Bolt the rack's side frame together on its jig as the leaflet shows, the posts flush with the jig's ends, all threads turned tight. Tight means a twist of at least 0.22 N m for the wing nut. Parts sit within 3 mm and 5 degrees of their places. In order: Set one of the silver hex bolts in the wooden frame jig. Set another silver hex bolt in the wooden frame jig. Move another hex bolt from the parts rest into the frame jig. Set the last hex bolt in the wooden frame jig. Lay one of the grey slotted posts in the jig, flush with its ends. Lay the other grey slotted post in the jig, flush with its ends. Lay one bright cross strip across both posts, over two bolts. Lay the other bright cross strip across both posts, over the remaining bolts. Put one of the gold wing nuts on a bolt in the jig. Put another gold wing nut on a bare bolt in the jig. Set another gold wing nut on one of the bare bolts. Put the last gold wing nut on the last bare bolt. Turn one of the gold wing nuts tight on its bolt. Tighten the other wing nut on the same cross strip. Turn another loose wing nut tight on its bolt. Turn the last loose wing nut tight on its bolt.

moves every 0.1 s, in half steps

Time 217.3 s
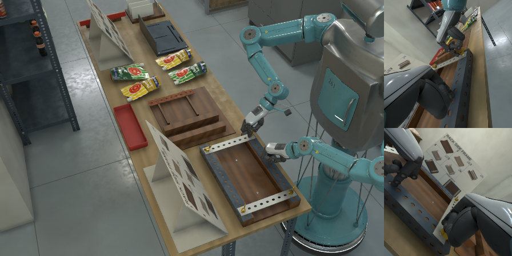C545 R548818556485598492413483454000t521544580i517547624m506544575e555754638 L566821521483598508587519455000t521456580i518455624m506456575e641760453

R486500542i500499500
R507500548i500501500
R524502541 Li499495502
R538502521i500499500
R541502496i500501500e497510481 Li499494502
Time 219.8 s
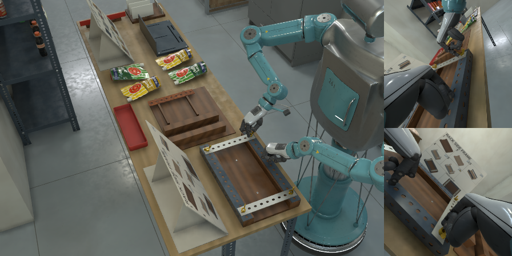C545 R548818558485598492413483454000t521544580i517546624m506544575e555755639 L566821521483598509587519455000t521456580i517453624m506456575e641760453

R500502547
R520502546
R534504530i500501500e505502518
R540504508i501495499e500506491
R534502479i501493498
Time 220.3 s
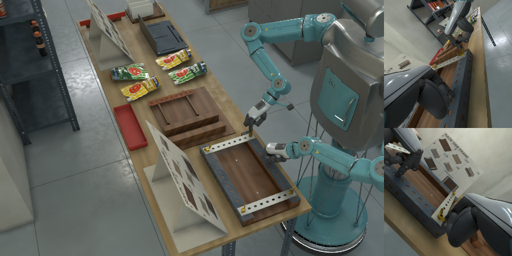C545 R554819564484598492413482454000t521544580i516553626m506544575e557755646 L566821521483598509587519455000t521456580i517454624m506456575e641760453

R522502461i501493498
R501502452i501494498
R482502453
R465500469
R457500491
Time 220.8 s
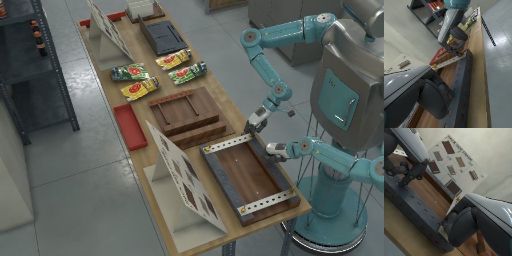C545 R552819555485599492413483454000t521544580i518543623m506544575e556757637 L566821521483598509587519455000t521456580i517453624m506456575e641760453

R462502518e499484523
R476502536i499504502e503484539
R497502545i499504502e507490544
R514502547i499503501
R529504534
